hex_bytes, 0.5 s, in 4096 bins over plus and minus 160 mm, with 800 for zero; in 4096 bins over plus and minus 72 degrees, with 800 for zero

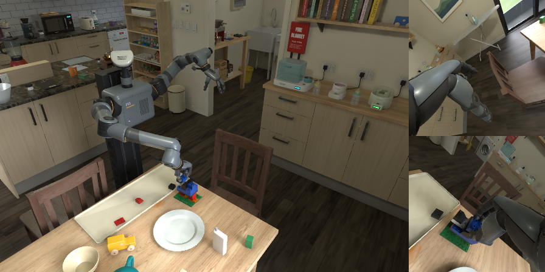R -112 946 1129, -1 100 1, 54 0 84, 25, tips 16 26 123, 25 67 124, 6 67 124, -13 42 56. L 60 674 1667, 1 100 0, -91 1 42, 96, tips 17 13 122, 29 -106 123, 6 -107 125, -18 -107 121. Base. Camera 1106, 0 52 85, 100 0 0

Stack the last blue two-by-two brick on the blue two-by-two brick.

6449358A87F77FF843E49800800800800800800800800800800800800800800800800800800000800800800800800800800800800800800800800800800
